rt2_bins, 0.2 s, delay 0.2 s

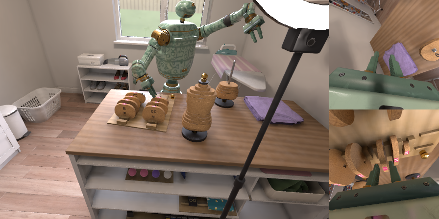R 350 -509 914, 41 32 -85, -63 78 -1, 26. L 696 18 1286, 66 -27 -70, -71 7 -70, 29. Base. Camera 1149 -1144 1443, -62 57 -53, 66 75 5

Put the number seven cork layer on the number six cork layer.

0 129 129 126 128 128 128 195 128 128 128 128 128 128 188 128 128 128
